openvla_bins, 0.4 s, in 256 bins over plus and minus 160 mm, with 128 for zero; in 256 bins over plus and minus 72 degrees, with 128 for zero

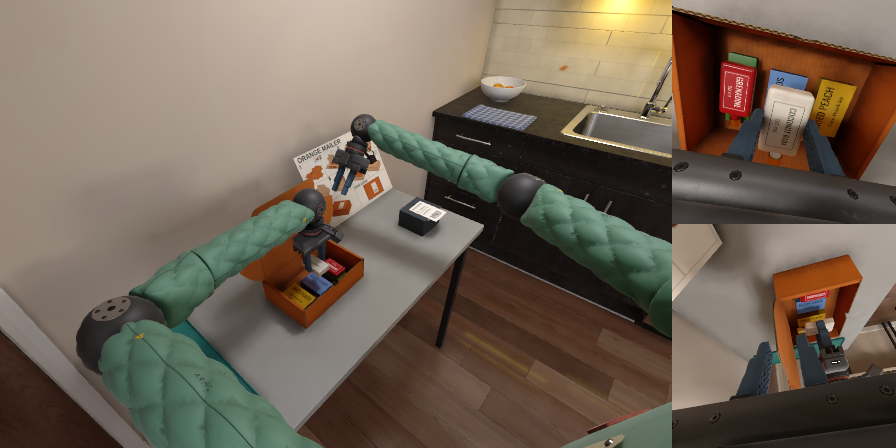R 13 -112 1112, -37 92 12, 75 38 -55, 29. L -62 115 1020, 4 79 61, -68 47 -56, 45. Base. Camera 816, -4 -79 -61

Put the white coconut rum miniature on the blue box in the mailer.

128 128 128 128 128 128 67 129 163 155 128 127 127 81 128 128 128
